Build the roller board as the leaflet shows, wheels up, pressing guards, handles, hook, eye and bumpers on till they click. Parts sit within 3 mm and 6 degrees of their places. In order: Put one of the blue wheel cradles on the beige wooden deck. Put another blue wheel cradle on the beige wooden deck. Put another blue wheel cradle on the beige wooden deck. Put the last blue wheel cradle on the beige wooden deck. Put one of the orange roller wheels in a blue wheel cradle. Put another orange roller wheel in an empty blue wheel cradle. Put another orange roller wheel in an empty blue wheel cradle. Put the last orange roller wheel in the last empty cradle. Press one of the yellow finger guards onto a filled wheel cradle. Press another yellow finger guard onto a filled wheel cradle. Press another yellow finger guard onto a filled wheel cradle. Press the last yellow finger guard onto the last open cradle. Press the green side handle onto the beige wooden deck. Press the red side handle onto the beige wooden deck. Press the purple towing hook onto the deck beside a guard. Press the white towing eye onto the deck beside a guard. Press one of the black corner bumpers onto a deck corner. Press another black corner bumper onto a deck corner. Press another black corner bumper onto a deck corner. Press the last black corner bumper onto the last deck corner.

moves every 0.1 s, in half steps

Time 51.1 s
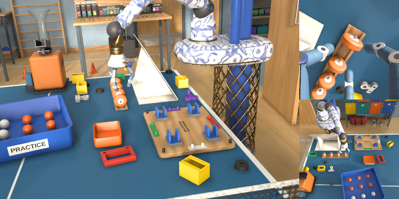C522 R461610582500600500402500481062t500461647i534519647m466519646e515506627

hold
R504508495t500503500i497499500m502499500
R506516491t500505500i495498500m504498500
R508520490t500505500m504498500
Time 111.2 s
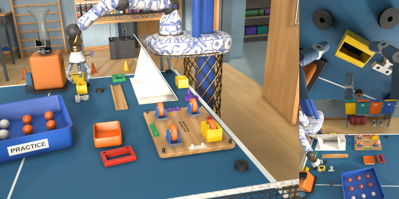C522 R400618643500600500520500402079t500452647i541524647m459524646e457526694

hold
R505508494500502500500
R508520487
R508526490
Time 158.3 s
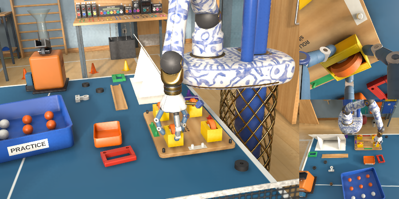C522 R516623487501600499423501436055t500465646i529517646m467520646e532493531

R500508500t499539481i462478477m545469468
R500512500t499539480i462478476m545469467
R498516501t499539480
R498520501t499538480m544469468
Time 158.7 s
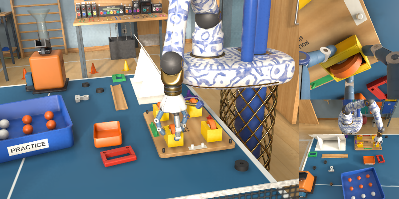C522 R516623487501600499423501436054t500466646i528517645m467519645e532493531

R498526501i459476472m544474472
R498530501
R498532501
R499502498
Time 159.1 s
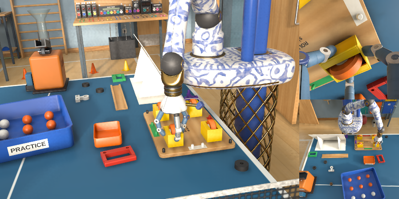C522 R517624487501600499423500436053t500467645i528517645m468520645e532494530

hold
hold
R498504501
hold
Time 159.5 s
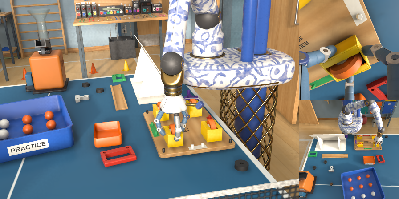C522 R517623487501600500423501436054t500466645i528517645m468520645e532493531

hold
R498502501
R498500501
hold
R498500501
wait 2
Rt500520493i477486490m525485490
Rt500501500i499500500m501500500
Rt500499500i501500500m499500500
Rt500499500i501500500m499500500
Rt500499500i500501500m499500500
Rt500499500i501501500m499501500
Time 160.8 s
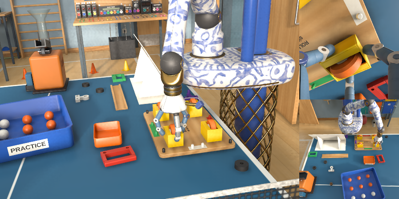C522 R516623487501600499423501436060t500463646i531518646m465522646e532493531

Rt500491500i509506500m493504500
Rt500488500i512507500m492504500
Rt500491501i508504501m495502501
Rt500497501m499499501
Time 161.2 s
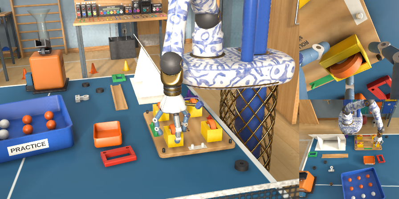C522 R516623487501600499423501436079t500452646i540524646m459525646e531493531

R500482500
R499454503500502500500t500501500
R491434523500514500500
R473430557502528499500
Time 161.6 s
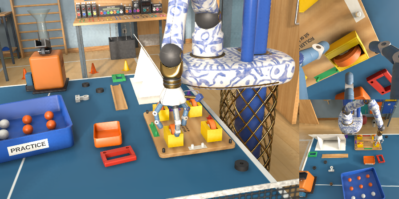C522 R516615489501600499421500439079t500453647i541524647m459524647e533487535

R459446586502540499500
R451472606502546499500
R450494612503550501500
R448502615503554501500
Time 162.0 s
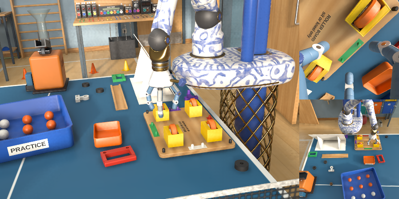C522 R506608510501600499405501468079t500453647i541524647m459524647e530477547

R448504615502556499500
R447504614502558499500
R447504614503560501500
R449504613503562501500
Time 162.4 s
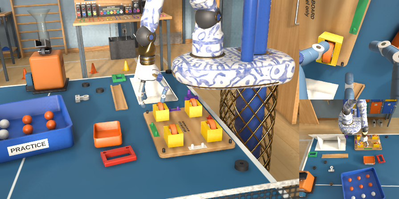C522 R494609534501600499401501510079t500453647i541524647m459524647e524474557

R450504614503566501500
R449506613503568501500
R449506613503568501500
R447504614503568501500
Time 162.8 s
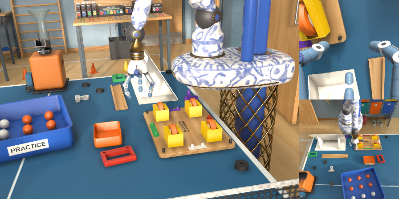C522 R484610555501600500414501552079t500453647i541524647m459524647e516474567

R447504614501570502500
R449504613501570502500
R450504614503570501500
R451504613502570499500
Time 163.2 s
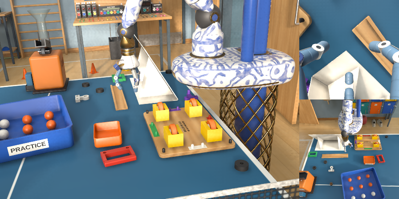C522 R471611583501600500458501591079t500453647i541524647m459524647e508476576

R452504615501570502500
R454504616501570502500
R455504615503570501500
R455504615503570501500
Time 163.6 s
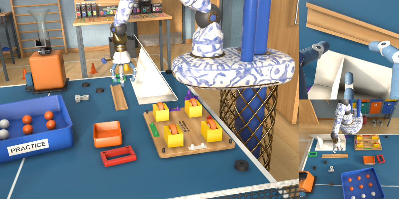C522 R461612604501600499502501600079t500453647i541524647m459524647e500482585

R456504617503568501500
R459504618501566502500
R463506620501564502500
R466506620503562501500
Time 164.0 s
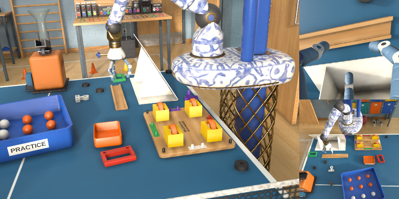C522 R452613629501600499550500586079t500453647i541524647m459523647e491491594

R469504621503560501500
R471504621503558501500
R477504622502554503500
R478504624502550503500
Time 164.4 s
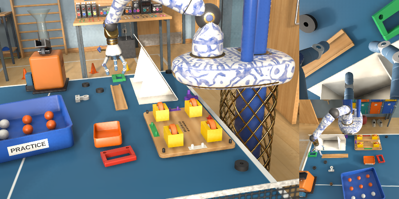C522 R445614659501600500585499552079t500453647i541524647m459523647e485504607

R480506623501548502500
R480510623501544502500
R482516609501534502500
R486522579501520502500
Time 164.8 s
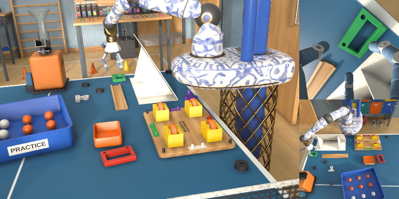C522 R440616684501600499597499523079t500453647i541524647m459523647e484520625

R493520546502510503500
R496510519
hold
hold
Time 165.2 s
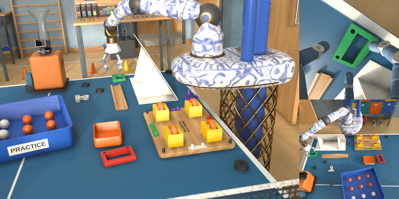C522 R439619690500600500598500518079t500453647i541524647m459523647e485525631

R499506498t500503500i498499500m502499500
R496514498t500508500i493496500m507496500
R496518498t500512500i490494500m510494500
R498518497t500501500i498499500m502499500
